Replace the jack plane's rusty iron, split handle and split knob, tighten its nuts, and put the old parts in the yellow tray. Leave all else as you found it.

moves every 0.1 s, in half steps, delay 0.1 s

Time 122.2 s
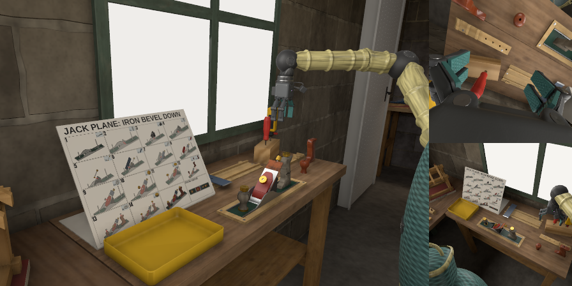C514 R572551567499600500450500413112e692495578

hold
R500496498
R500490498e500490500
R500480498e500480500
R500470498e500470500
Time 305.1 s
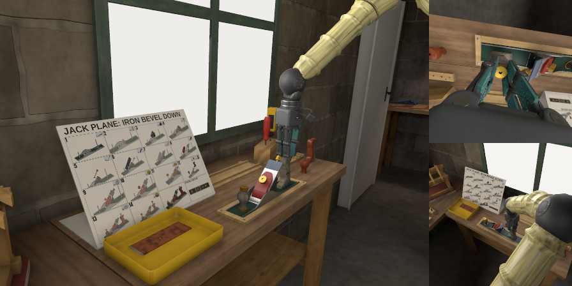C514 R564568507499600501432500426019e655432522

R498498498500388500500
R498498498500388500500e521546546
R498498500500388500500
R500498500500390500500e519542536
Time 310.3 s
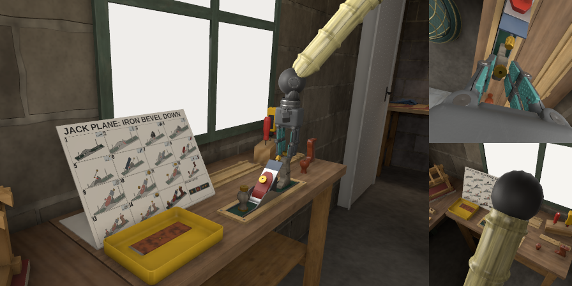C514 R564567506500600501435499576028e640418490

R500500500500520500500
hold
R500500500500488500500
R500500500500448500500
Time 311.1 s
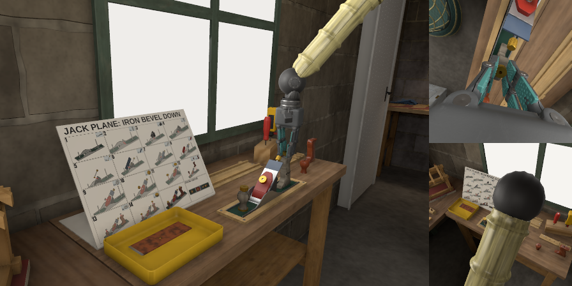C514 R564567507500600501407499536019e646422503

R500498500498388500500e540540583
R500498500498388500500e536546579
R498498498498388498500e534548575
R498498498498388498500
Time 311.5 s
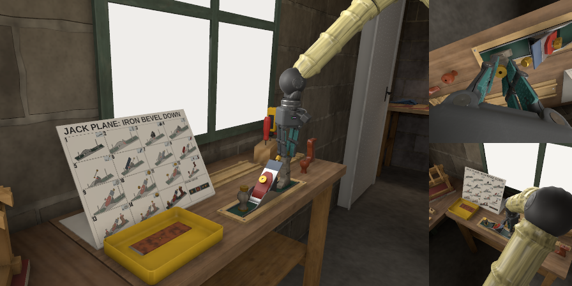C514 R564567507499600501407500463019e652428516

R498498500498388500500e529552564
R498498500500388500500e529552560
R500498500500386500500
R498498500500386500500e522548546
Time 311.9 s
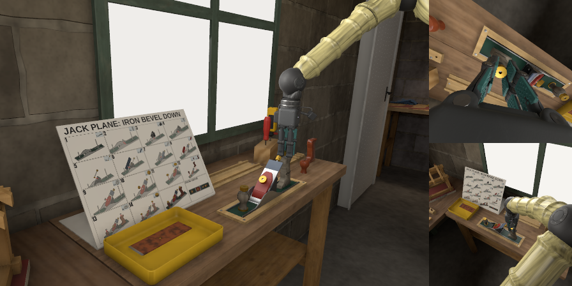C514 R564567507500600501466501406019e659438529

R498498500500388500500
R498498500500392500500e515542535
R498498500500392498500
R498498500500392498500e512538527
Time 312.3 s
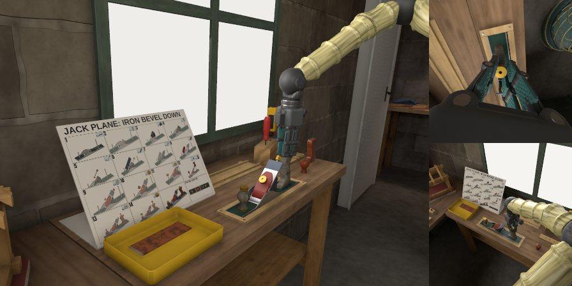C514 R564567507499600501547501412019e663448538

R498498498500394500500
R500498498500394500500e512534523
R500498500500392500500
R498500498498394500500e509532519
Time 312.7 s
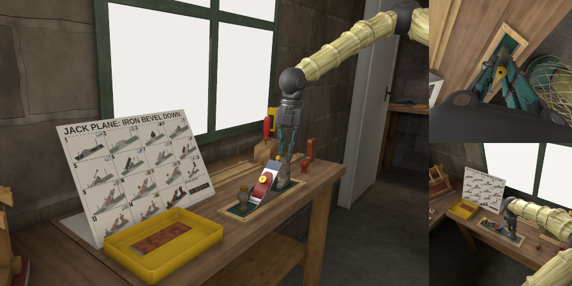C514 R564567507499600501596501473019e665455543

R500500498500394498500
R500500500500394500500e505528514
R500498498500396500500
R500498500500398500500e507526515
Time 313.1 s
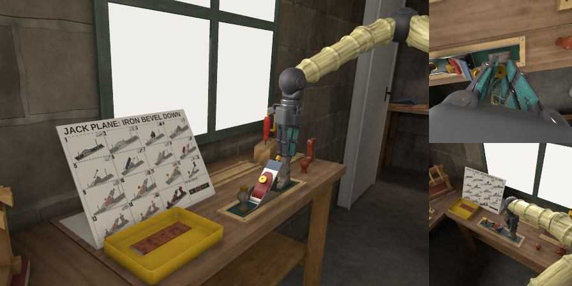C514 R564567507500600501586500551019e667461547

R500500500500398500500
R500500498500414500500
R500500498500454500500
hold
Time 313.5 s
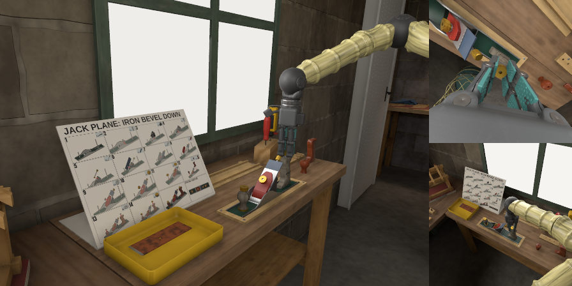C514 R564567507499600501531499595019e668466549

hold
R500498500500500500500
hold
R500496500
R500492498
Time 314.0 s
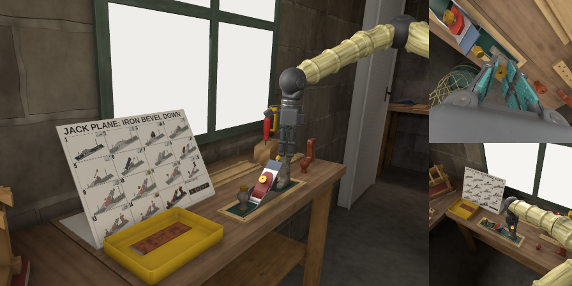C514 R564567507499600501525500597019e668466549

R500490498
hold
hold
hold
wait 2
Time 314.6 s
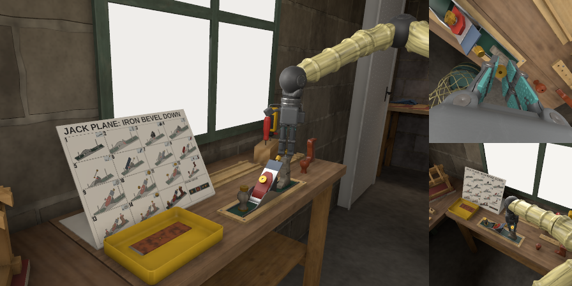C514 R564566507499600501526499597019e669465549

R500498498
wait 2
R500488498e504504502
R498476498
R494466504
R489464509
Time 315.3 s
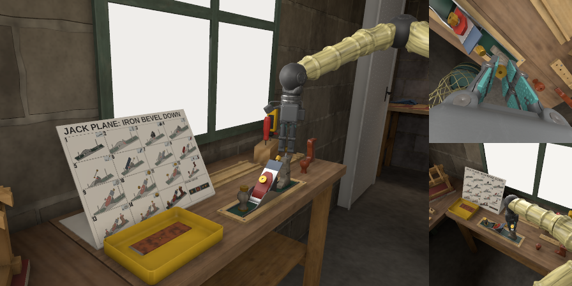C514 R564562507499600501526500597019e670465549

R485474513500504498500
R479488516500508498500
R470510526500512500500
R463530535500516502500
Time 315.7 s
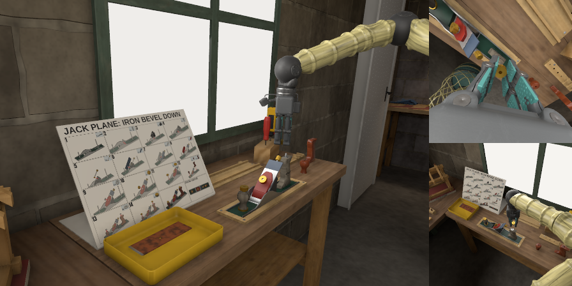C514 R560558510500600501529499596019e668463548

R457558541500520502500e462528495
R455584543500524500500e450538492
R459604541500522500500e448544492
R467608536500516502500e454544492
